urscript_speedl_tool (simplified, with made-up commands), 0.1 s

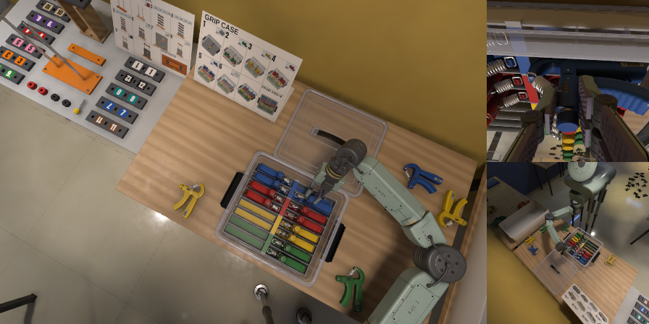R 251 967 121, -25 89 -38, 89 6 -45, 22. Base. Camera 1090, 0 97 24, 100 0 0

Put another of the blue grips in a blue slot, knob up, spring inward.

speedl(in_tool([0.037, 0.005, 0.073, 0.00, 0.00, 0.00]), a=5)
rq_move(228)
set_base([0.000, 0.000, 0.00])
